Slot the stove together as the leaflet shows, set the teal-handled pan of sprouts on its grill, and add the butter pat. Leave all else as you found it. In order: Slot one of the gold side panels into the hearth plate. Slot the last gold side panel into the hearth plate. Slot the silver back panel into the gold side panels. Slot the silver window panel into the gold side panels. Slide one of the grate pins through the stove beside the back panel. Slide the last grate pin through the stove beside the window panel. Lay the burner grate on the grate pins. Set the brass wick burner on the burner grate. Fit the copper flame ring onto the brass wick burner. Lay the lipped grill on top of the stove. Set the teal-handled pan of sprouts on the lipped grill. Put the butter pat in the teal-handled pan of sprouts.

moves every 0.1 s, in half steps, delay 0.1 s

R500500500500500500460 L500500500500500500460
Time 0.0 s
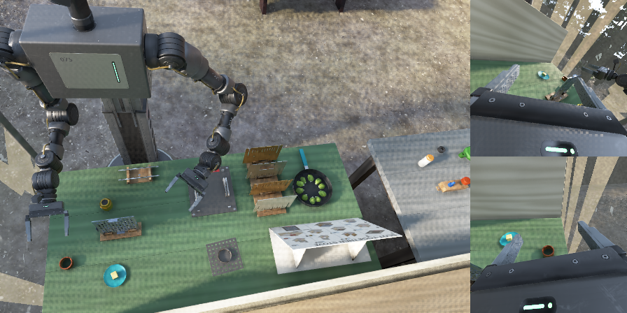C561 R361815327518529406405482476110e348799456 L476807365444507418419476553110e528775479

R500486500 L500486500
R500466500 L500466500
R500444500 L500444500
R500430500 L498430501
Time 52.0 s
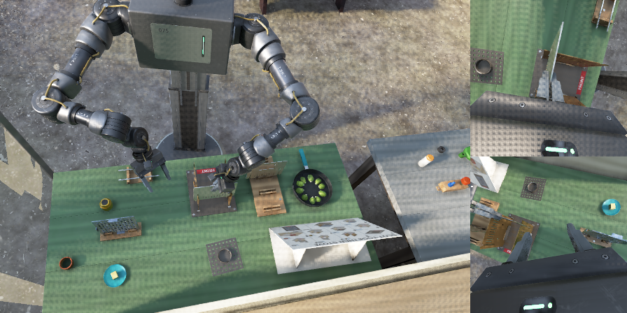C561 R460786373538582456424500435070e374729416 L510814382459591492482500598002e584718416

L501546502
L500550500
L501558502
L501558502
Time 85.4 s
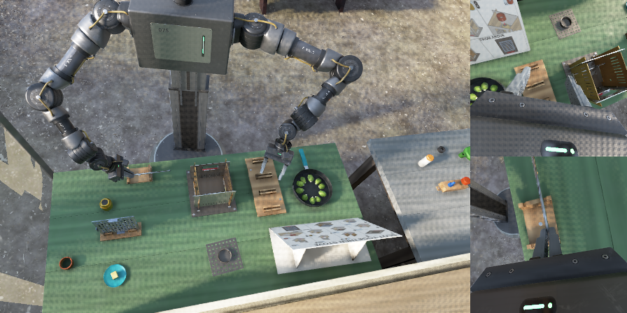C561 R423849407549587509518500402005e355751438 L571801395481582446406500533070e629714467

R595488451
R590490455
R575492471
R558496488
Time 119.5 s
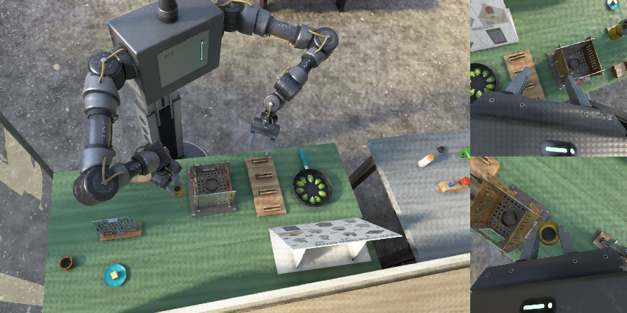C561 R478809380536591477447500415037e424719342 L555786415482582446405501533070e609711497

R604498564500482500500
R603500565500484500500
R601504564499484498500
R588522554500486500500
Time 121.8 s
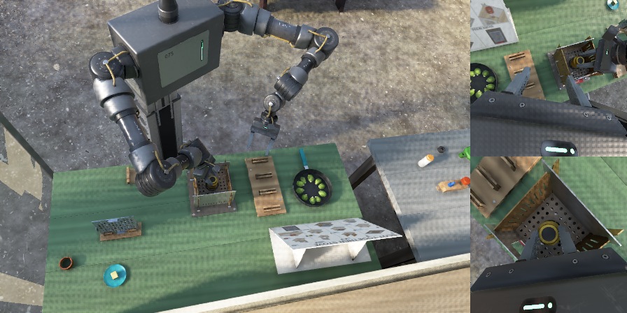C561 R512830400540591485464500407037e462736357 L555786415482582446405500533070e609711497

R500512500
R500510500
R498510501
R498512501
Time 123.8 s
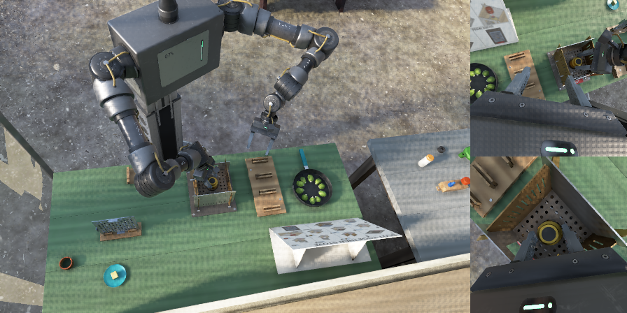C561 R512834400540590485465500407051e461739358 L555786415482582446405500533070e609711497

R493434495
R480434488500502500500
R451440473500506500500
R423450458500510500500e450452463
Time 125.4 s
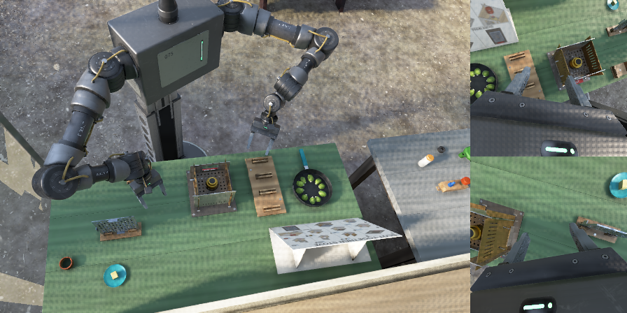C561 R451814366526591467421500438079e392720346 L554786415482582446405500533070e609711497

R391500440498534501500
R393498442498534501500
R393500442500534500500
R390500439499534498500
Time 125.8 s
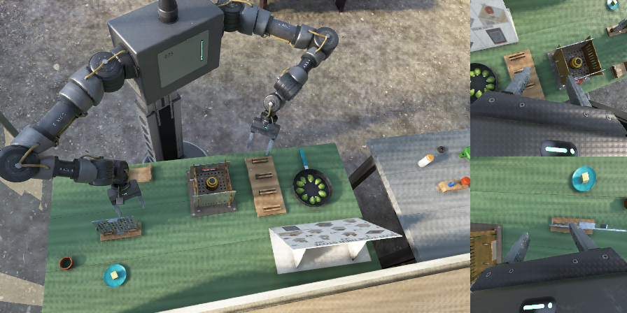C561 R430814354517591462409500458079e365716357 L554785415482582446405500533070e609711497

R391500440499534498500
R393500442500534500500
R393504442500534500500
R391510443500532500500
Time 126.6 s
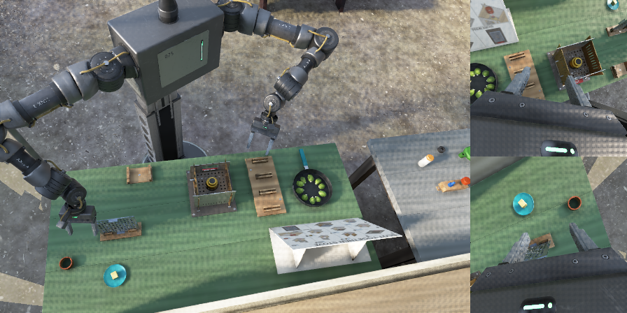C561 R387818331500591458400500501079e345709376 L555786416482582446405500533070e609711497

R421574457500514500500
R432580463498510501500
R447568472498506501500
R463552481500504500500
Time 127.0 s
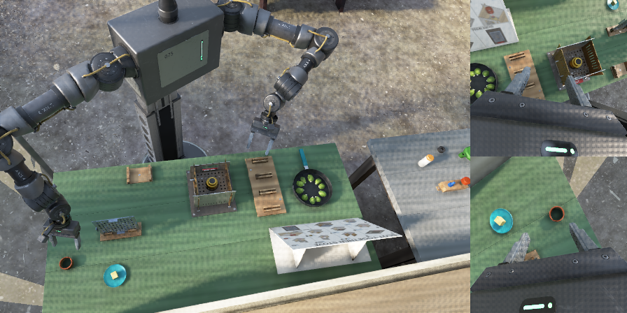C561 R370834322495591458401500512079e351714369 L555786415482582446405501533070e609711497

R481528490500502500500
hold
R498500501
hold
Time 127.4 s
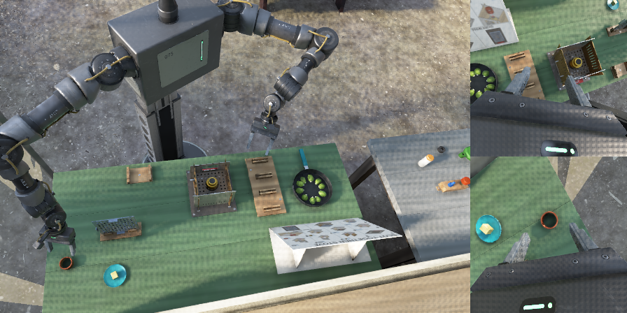C561 R366839319495591458401500514079e353717367 L555786415482582446405501533070e609711497

hold
hold
R499518490
R497538479
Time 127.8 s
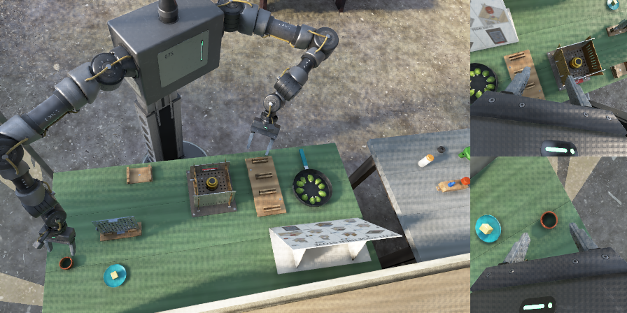C561 R366839319494590458401500514079e354717367 L555786415482582446405501533070e609711497

R497556469
R496562464
R495564470
R496560480
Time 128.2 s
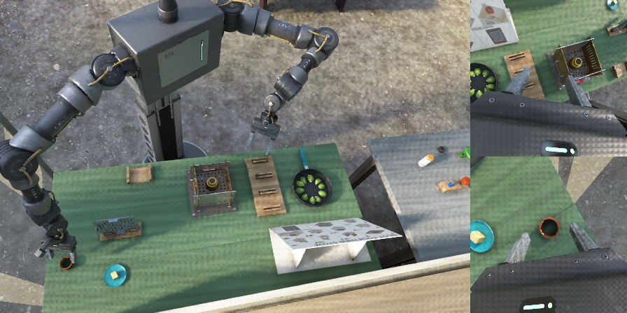C561 R365850313494591458401500514079e361725362 L555786415482582446405500533070e609711497

R498552491
R500542497
R501524502
hold
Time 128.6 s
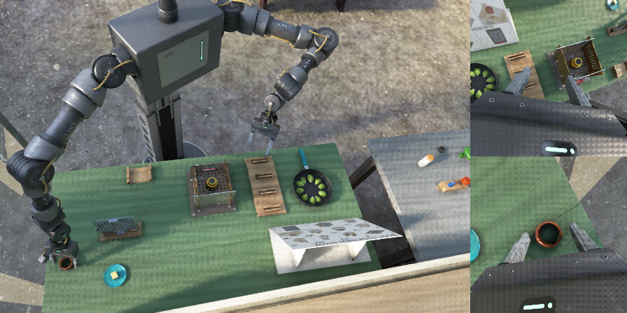C561 R365860312494591458401500514079e368736360 L555786415482582446405501533070e609711497

R500500500
R500500500500502500460
R500500500500500500460
R500500500500500500460
hold
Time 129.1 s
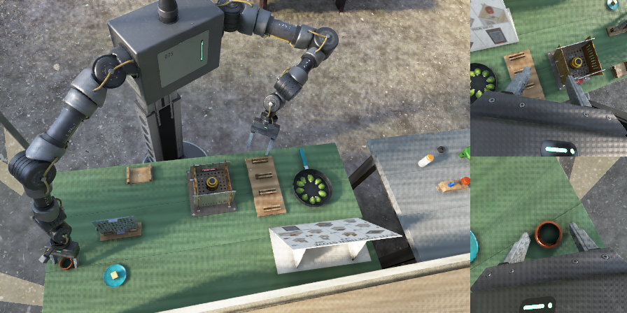C561 R365860311494591458401500514079e369737360 L555786415482582446405501533070e609711497

hold
R498498501500500500460
R498498501500500500460
R500498500500500500460
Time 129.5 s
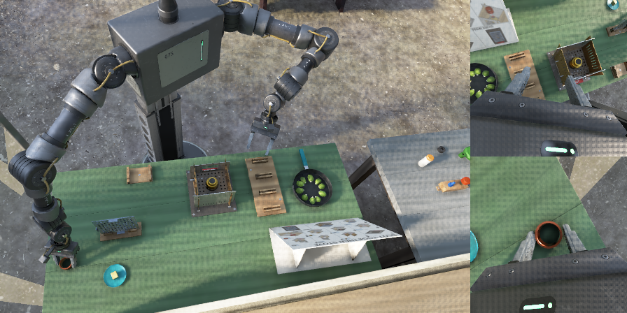C561 R365860311494591458401500514049e369737360 L555786415482582446405500533070e609711497

R500500500500500500490
R500500500500500500490
R501498502500500500490
R501498502
hold
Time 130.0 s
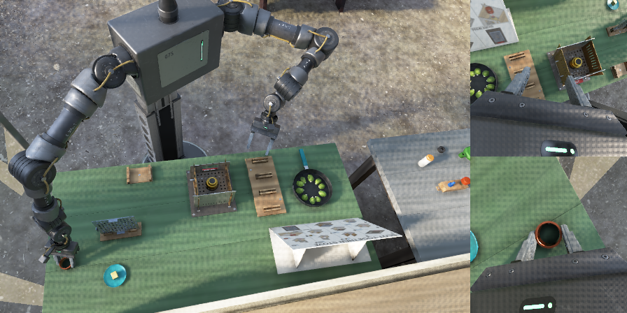C561 R365860312494591458401500514048e369737360 L555786415482582446405500533070e609711497

hold
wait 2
R504476502e477476509
R511450504500498500500e459456511
R535432510500492500500
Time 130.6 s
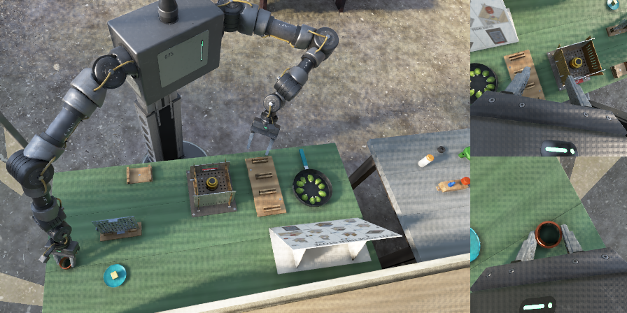C561 R366856312494591458401500514048e365733362 L555786415482582446405500533070e609711497

R562430518500484500500
R586430527500478500500
R596432529500476500500
R601436530500476500500
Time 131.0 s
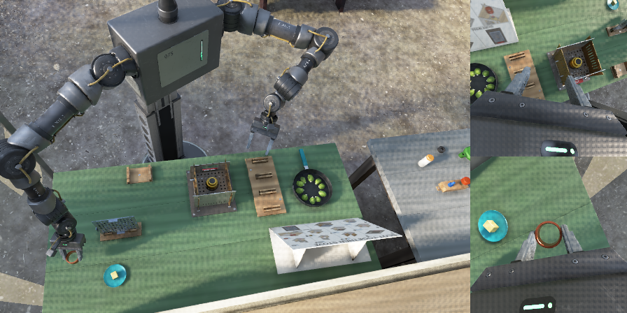C561 R378844316499591458400500503048e360724363 L554786415482582446405501533070e609711497

R602436531502474499500
R602434531502474499500
R602434531500474500500
R602434531500476500500
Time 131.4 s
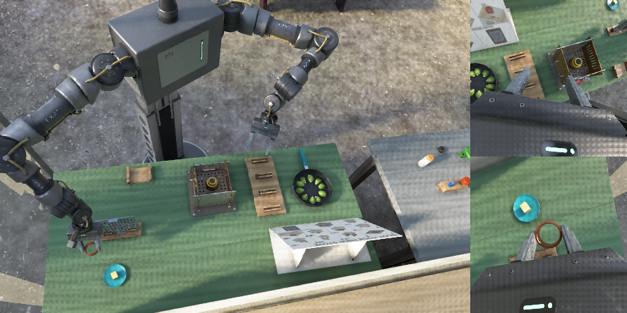C561 R400829322507591458401500484048e356717364 L554786415482582446405501533070e609711497

R602436531500476500500
R602434531502474499500
R602436531500474500500
R602438534500474500500e536496472
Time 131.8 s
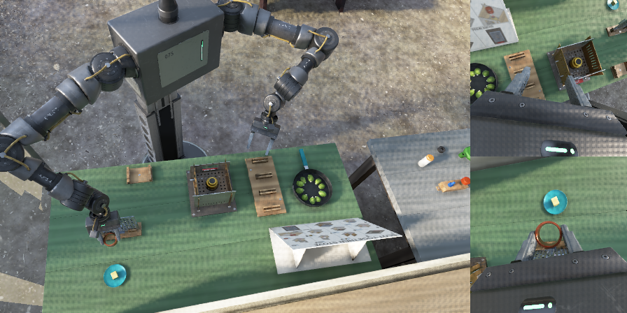C561 R418818328513591460405500469048e358716363 L555786415482582446405500533070e609711497

R605442537500474500500e548498464
R604450545500474500500e559496458
R606460554502474499500e569504457
R604472561500474500500e582510454
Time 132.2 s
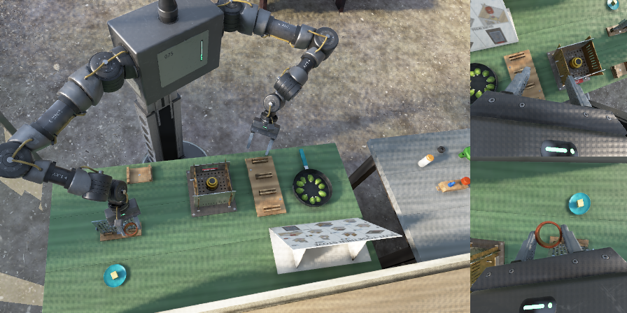C561 R441806337521590463413500451048e370715355 L555786415482582446405501533070e609711497

R604486569501472502500e595516451
R600498575500472500500e604520456
R594508580502474499500e611522464
R592516584500474500500
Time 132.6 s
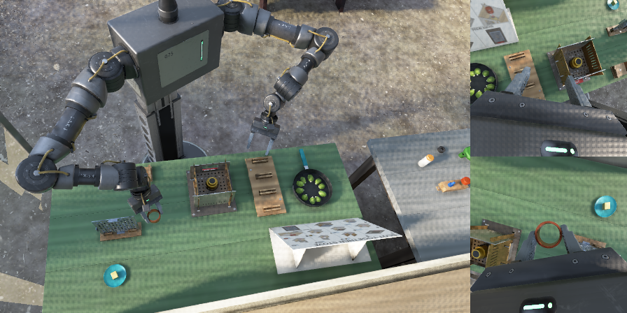C561 R458805349527591467422500437048e384718348 L555786415482582446405501533070e609711497

R591518585500474500500
R591520585500474500500
R589518587502474499500
R589518587502474499500e641518506
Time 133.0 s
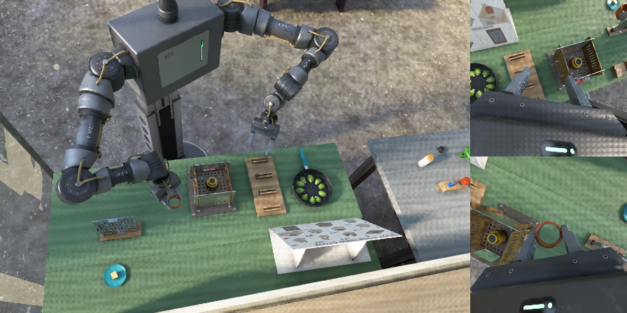C561 R476809366532591472435500424048e409724343 L555786415482582446405501533070e609711497

R588518585500476500500e645514513
R590518584500476500500e639516524
R588520585500474500500
R588520585500474500500
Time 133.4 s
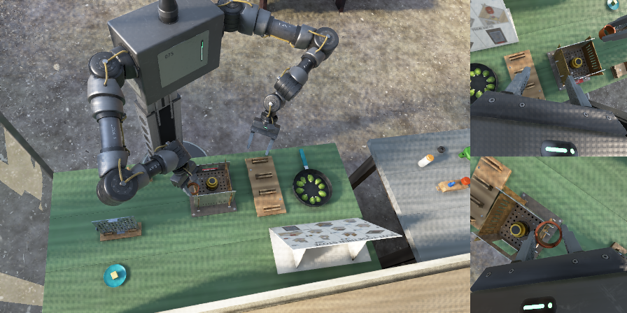C561 R494813383536591478448500414048e436728345 L555786415482582446405501533070e609711497

R586524582500476500500
R571536568500480500500
R552552553502484499500e524560535
R527558529502490499500e491562523
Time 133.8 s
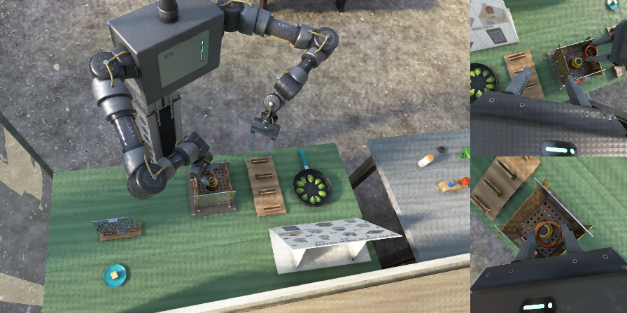C561 R509819398539591484462500407048e456735354 L555786416482582446405500533070e609711497

R509554511
R500534500
hold
hold
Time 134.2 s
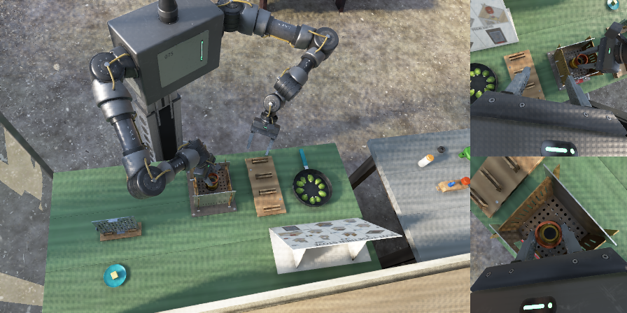C561 R512828400540591486465500406048e454745357 L554786415482582446405501533070e609711497

R500500500
hold
hold
hold
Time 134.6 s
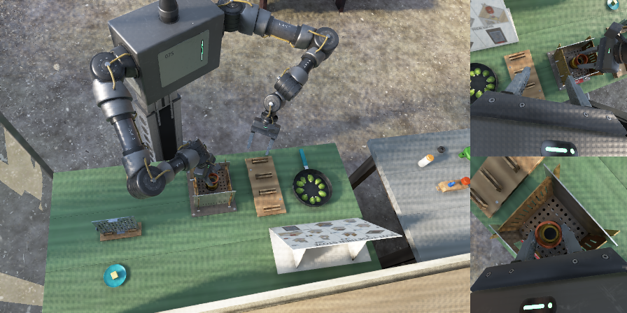C561 R512828400540591486465500406048e454745357 L555786416482582446405500533070e609711497

R498502501
R500506503
R501510502
R500510500
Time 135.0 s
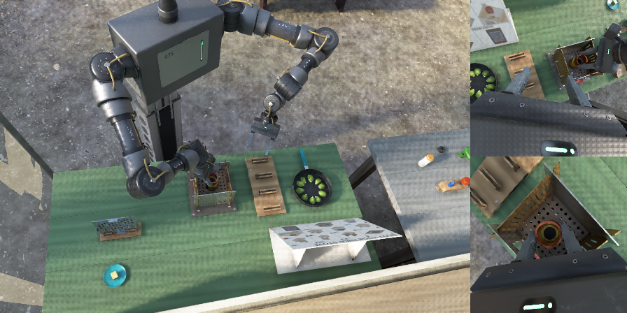C561 R512829400540591486465501406048e454745357 L555786415482582446405500533070e609711497

R500512500
R497512500
R500512500
R500512500
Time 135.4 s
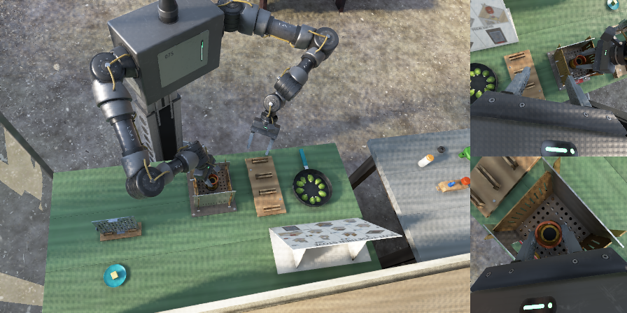C561 R512831400540591486465501406048e453747357 L555786415482582446405500533070e609711497

R500512500
R500512500
R500510500
hold
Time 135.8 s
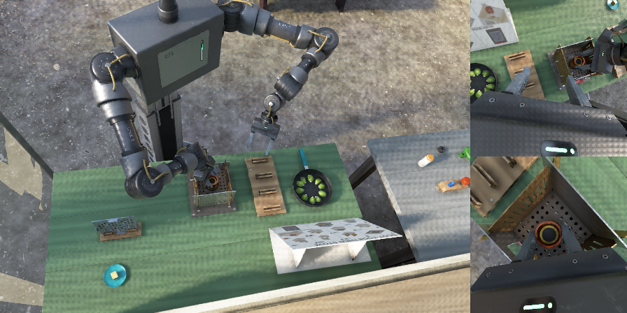C561 R512834400540591486465500406048e452748358 L555786415482582446405500533070e609711497

hold
R498502501500500500500
hold
hold
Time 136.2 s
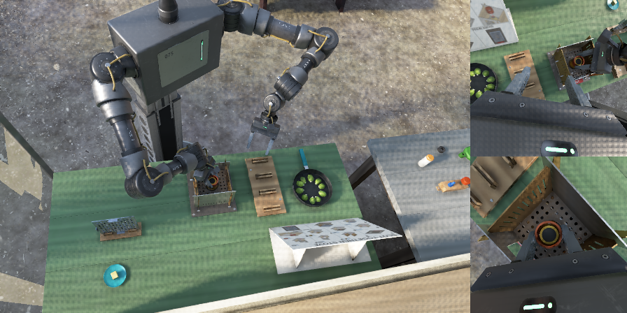C561 R512834400540591485465500406048e452749358 L555786416482582446405501533070e609711497

R500500500
hold
hold
hold
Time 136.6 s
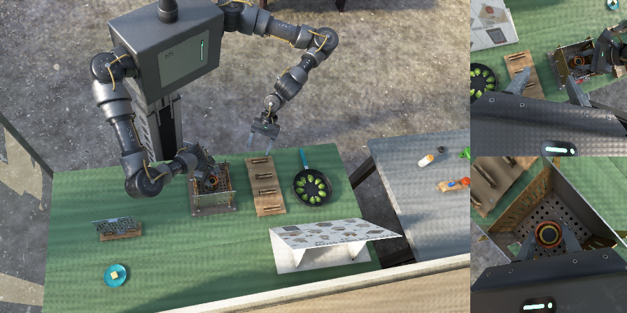C561 R512834400540591485465500406048e452749358 L555786415482582446405500533070e609711497

R500500500500500500514
hold
R498502501
hold
hold
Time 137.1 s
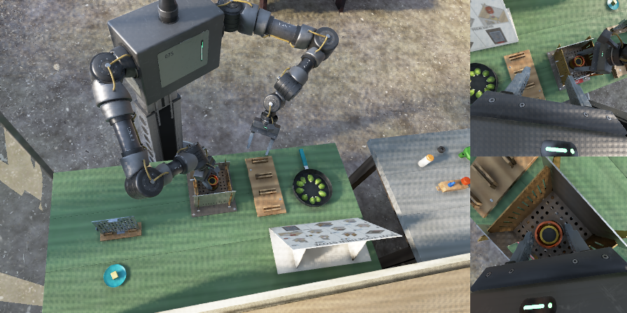C561 R512834400540591485465500406062e452749358 L555786415482582446405500533070e609711497

hold
R500476500
R497450500500500500478
R486434496500498500500
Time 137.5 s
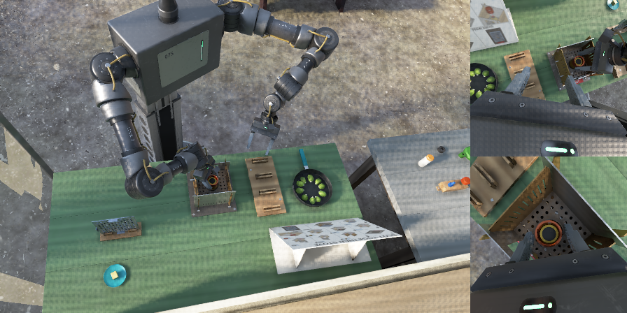C561 R512831400540591485465500406062e452748358 L555786415482582446405500533070e609711497

R467440489500496500500
R434454478498490501500
R406470470498486501500
R388480464498484501500
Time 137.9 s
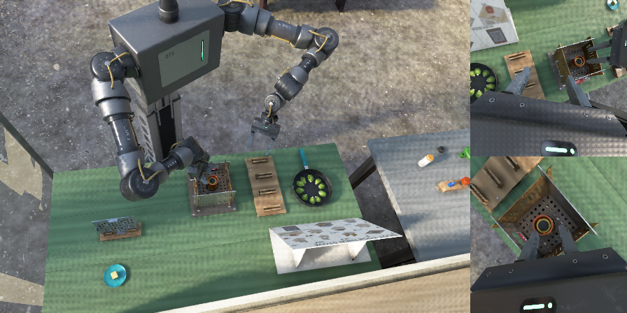C561 R503821398540591487469500405040e449741353 L555786416482582446405500533070e609711497

R385484464500484500500
R384482465500484500500
R386482465500484500500e309478497
R388482467499484498500e309466516
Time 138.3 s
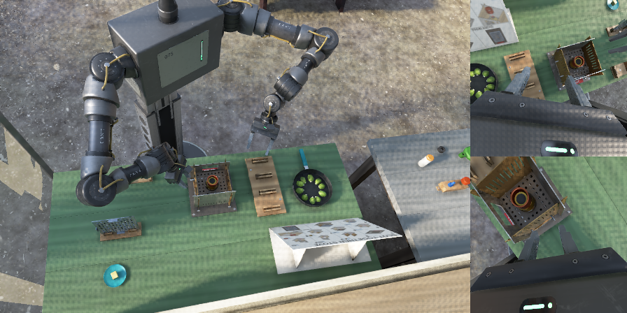C561 R481817390541591491480499402040e419738347 L554786415482582446406500533070e609711497

R388482467499484498500e310458533
R386482465497484500500e318450545
R385480464498482501500
R385482464498482501500
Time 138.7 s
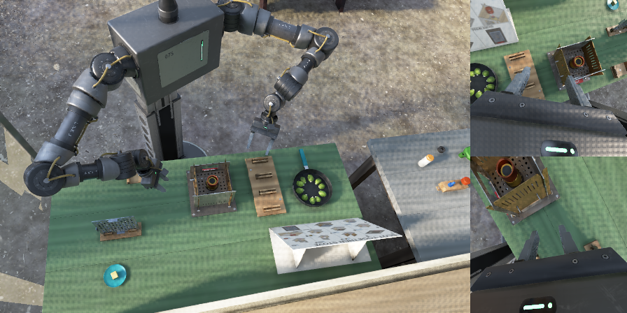C561 R459814384542591494490498401040e382731351 L555786415482582446405500533070e609711497

R387482462500482500500
R388482464500484500500
R385482464499484498500
R386482465499484498500
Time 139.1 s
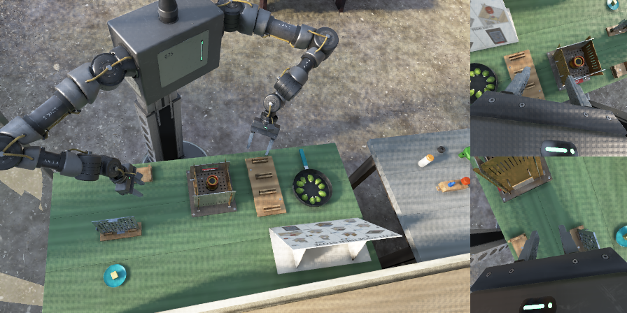C561 R436810376542591499502498400040e356716365 L555786415482582446405500533070e609711497

R386484465498484501500
R388482464498484501500
R393484467498484501500e455452564
R411486473500488500500
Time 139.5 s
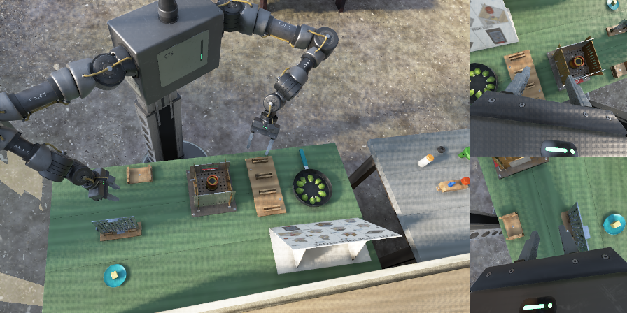C561 R414807369542591503513497401040e342702379 L554786415482582446405500533070e609711497

R436490481500490500500
R464494489
R488498495
hold
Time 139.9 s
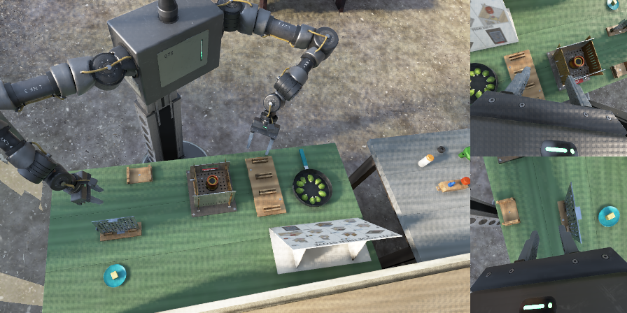C561 R403805366542590505518497402040e337697387 L554785415482582446405501533070e609711497

hold
hold
hold
R505510475
R512522446
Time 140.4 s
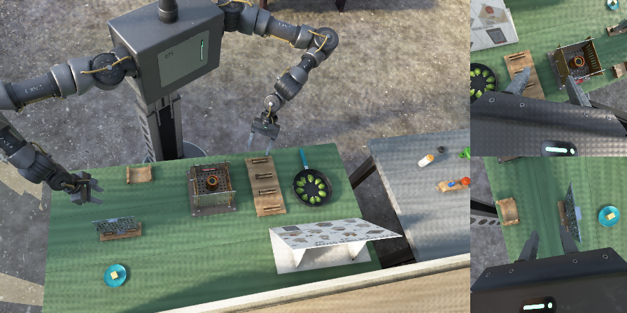C561 R403805366542591505518497402040e337697386 L555786415482582446405501533070e609711497

R516532420
R517538418
R514548433
R508556459
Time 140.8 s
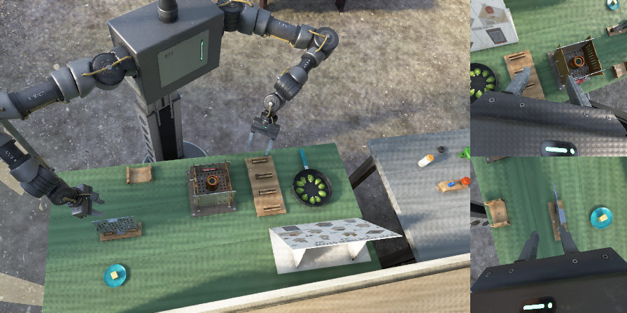C561 R405810353542591505518497402040e342703379 L555786415482582446405501533070e609711497

R501558483
R500552494
R500534500
hold
